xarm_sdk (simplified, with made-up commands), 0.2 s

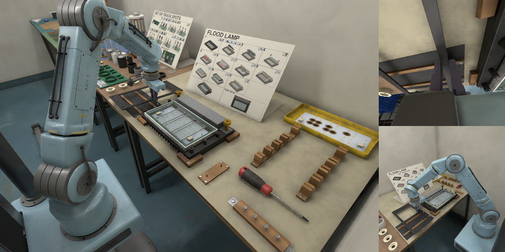R 480 277 36, -6 -1 -100, -1 -100 1, 13. Base. Camera 99 -479 499, 48 63 -61, 78 -63 -3
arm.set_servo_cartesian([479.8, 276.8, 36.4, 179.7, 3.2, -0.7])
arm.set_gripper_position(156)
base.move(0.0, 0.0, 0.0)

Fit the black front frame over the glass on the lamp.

arm.set_servo_cartesian([476.2, 267.3, 69.6, 179.7, 3.2, -4.5])
arm.set_gripper_position(0)
base.move(0.0, -0.1, 0.0)
